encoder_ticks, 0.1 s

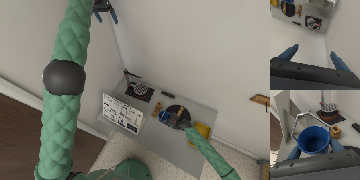R joints 26 64 -48 118 98 -33 134, 651 -222 155, 32 81 -50, 93 -37 0, 82. L joints 141 -15 146 55 41 89 153, 951 211 811, 14 -12 -98, 19 98 -9, 110. Torso joints 783. Base. Camera 293 -180 1222, 46 22 -86, 25 -96 -11
2339,2778,1502,3394,3164,1677,3577,82,3651,1874,3710,2671,2514,3063,3790,110,783,0,0,2048

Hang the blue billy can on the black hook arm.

2408,2700,1493,3337,3166,1597,3573,72,3653,1873,3710,2672,2515,3062,3789,110,783,0,0,2048
